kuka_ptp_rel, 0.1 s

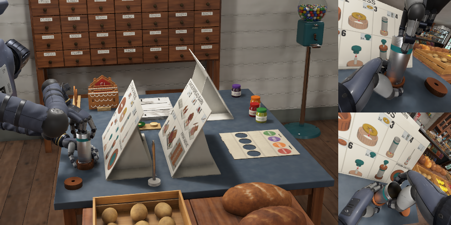R joints 70 -3 -94 112 36 -111 111, 370 110 957, 0 1 -100, 100 -7 0, 46, tips 15 15 124, 23 77 125, 6 76 125, -10 43 56, -22 41 51. L joints -37 9 -7 122 45 -17 10, 366 105 843, 41 -71 -58, -91 -33 -24, 66, tips 16 -13 125, 21 -98 126, 3 -90 125, -13 -86 121, -26 -83 109. Torso joints 743. Camera 958 -1598 1731, -13 92 -36, 99 14 -1

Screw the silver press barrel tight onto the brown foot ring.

R: PTP_REL {A1 -0.06, A2 -0.15, A3 0.15, A4 -0.31, A5 0.22, A6 -0.18, A7 0.11}
R: GRIP(31.2)
L: GRIP(51.2)
